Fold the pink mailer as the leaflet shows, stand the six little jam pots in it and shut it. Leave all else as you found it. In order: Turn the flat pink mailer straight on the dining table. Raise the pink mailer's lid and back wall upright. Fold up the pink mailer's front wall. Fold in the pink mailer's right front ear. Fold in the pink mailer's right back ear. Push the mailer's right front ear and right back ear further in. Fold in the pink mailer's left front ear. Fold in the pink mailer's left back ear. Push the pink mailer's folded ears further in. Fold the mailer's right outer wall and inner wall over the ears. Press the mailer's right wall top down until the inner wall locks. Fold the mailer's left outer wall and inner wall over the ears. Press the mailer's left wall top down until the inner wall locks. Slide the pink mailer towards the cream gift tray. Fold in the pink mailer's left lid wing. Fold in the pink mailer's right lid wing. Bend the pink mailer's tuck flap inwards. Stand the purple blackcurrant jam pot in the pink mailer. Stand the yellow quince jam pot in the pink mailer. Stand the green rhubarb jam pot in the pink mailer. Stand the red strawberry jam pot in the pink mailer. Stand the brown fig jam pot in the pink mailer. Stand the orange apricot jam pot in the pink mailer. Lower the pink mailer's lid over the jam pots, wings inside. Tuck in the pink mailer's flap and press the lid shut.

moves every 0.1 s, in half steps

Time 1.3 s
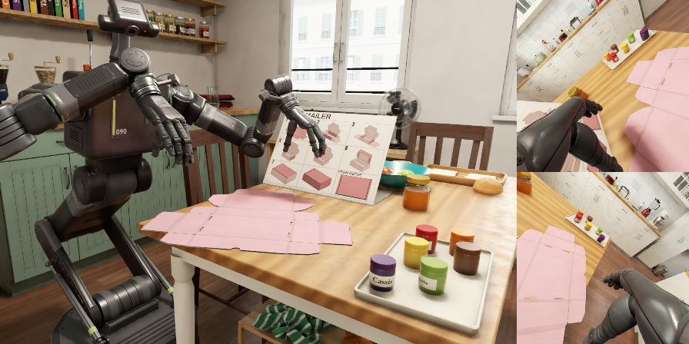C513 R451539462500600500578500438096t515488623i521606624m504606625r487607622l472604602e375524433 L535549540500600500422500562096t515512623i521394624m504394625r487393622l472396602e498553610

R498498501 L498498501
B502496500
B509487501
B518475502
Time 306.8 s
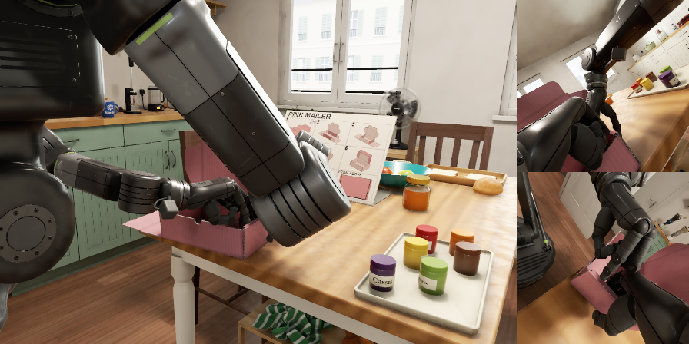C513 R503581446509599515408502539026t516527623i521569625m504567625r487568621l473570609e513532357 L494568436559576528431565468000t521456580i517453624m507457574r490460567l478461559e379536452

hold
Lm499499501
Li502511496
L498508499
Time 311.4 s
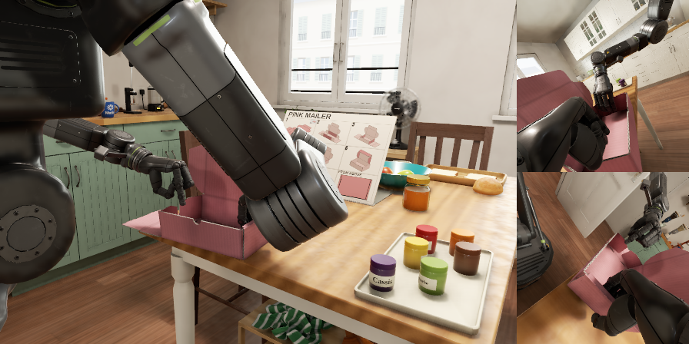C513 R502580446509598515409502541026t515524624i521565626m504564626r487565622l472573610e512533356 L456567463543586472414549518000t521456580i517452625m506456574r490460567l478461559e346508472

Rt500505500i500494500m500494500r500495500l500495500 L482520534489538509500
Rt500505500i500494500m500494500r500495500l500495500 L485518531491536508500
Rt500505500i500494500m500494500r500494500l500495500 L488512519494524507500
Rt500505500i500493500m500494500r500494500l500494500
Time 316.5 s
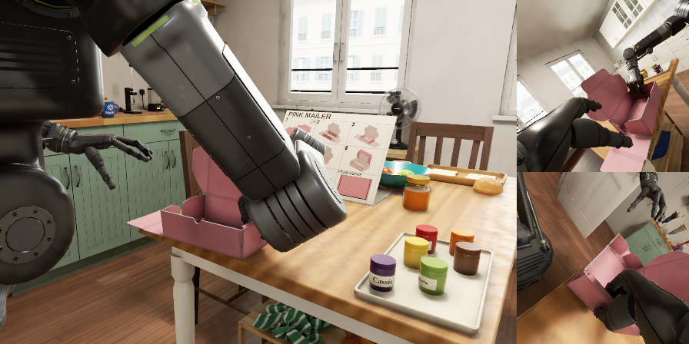C513 R502580446509598515409502541003t515534624i520553626m504551625r487549621l472549610e512533356 L420552472557582509419557486091t537495626i522392623m504387625r487384618l469390598e307496442

Lt483518497l503505504
Lt492507498l501502502
L501502504501506496500t494502499l501501501e503516490
R502500501 L500508515500518487500
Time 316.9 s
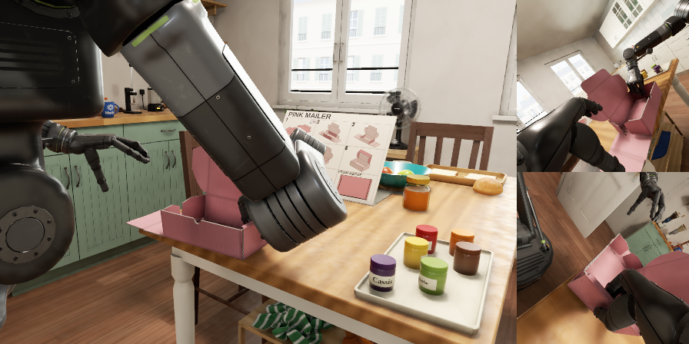C513 R502580446509598515409502541003t515534624i520553626m504551625r487549621l472549610e512533356 L420552472557582509419558487096t518512623i521394624m504394626r487393621l472396602e307497442

L498512522499528481500
L497514526498534479500e531564494
L497516524498536479500e541572495
L499520525498536479500e552578501
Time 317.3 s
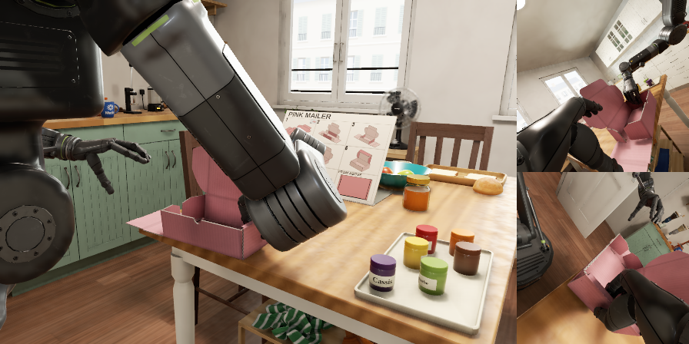C513 R502580446509598515409502541003t515534624i520553626m504551625r487549621l472549610e512533356 L420555476568573495427568503096t516512623i521394624m504394626r487393621l472396602e312508440

L499528525498534479500e564576510
L499540525498532479500e575578514
L498556520499526483500e581574509
L499572512498516491500e578568498
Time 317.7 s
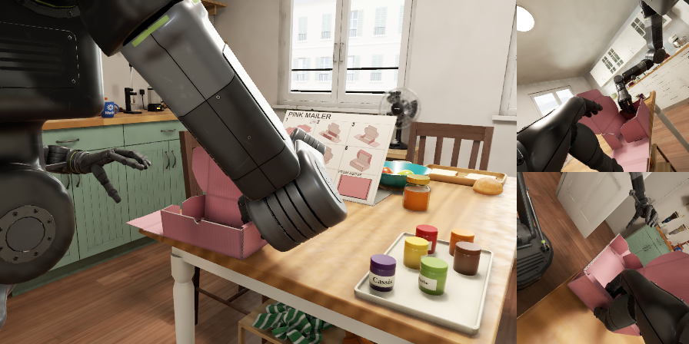C513 R502580446509598515409502541003t515534624i520553626m504551625r487549621l472549610e512533356 L419562480575562480440578516096t515512623i521394624m504394626r487393621l472396602e326523442

Rt502535483i499477488 L501580504499508498500
R502500499 L504576501
L511564497
L518550495
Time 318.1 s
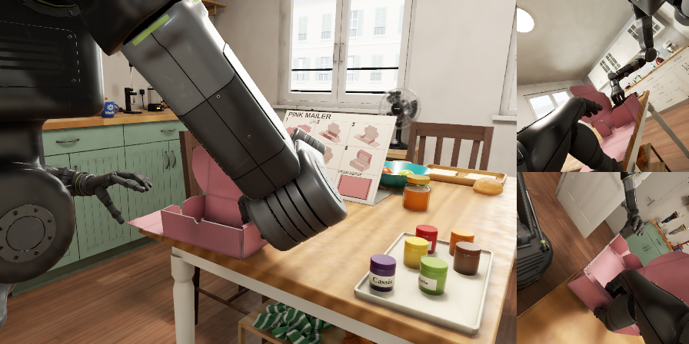C513 R502580446509598515409502541003t515534624i521553626m504551625r487549621l472549610e512533356 L420577481576561476442579518096t515512623i521394624m504394626r487393621l472396602e337532442

L526536491
L529520492
L531508488
L532500489
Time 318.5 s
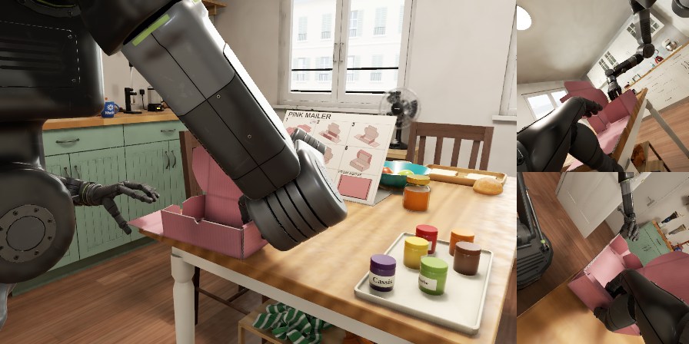C513 R502580446509598515409502541003t515534624i521553626m504551625r487549621l472549610e512533356 L425582479575561476441579518096t515512623i521394624m504394626r487393621l472396602e343535442

L528490489
L519472493
L510456495e473486500
L507448496
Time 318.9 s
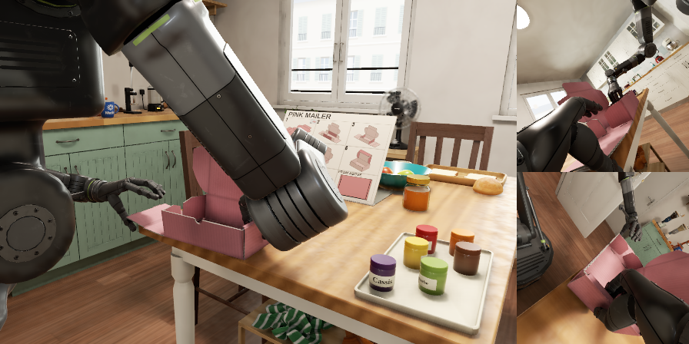C513 R502580446509598515409502541003t515534624i521552626m504551625r487549621l472549610e512533356 L429578478575562477441579518096t515514622i521394624m504394626r487393621l472396602e341534441

L509446492t500498501
L513444491502500499500
L518444489504502501500t500498501
L523446484506502502500t500497501
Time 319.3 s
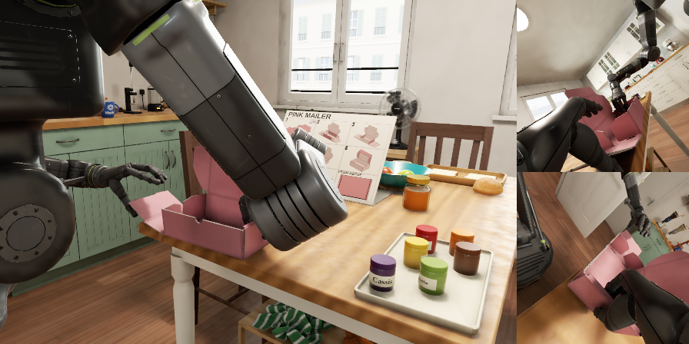C513 R502580446509598515409502541003t515534624i521552626m504551625r487549621l472549610e512533356 L431568477575562477441578519096t515513623i521394624m504394626r487393621l472396602e336531441

L528448481506504502500
L533450480510506503500e487484515
L535452481511508505500
L534454483513508506500
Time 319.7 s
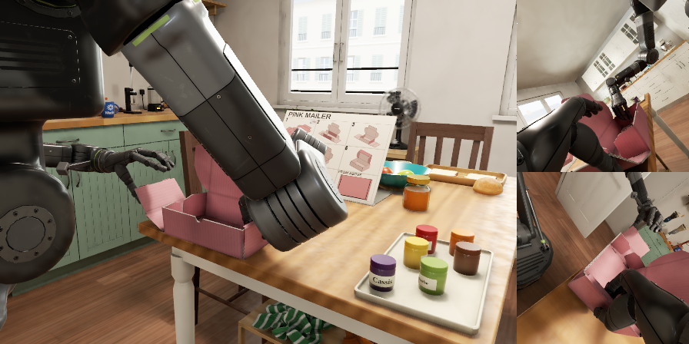C513 R502580446509598515409502541003t515534624i521552626m504551625r487548621l472549610e512533356 L436558473572566478440575526096t515512623i521394624m504394626r487393621l472396602e333528444

Rt501535483i498477488m501495497r501496498 L526464489512506503500
L514480494
hold
L502500499500500500500t500497501
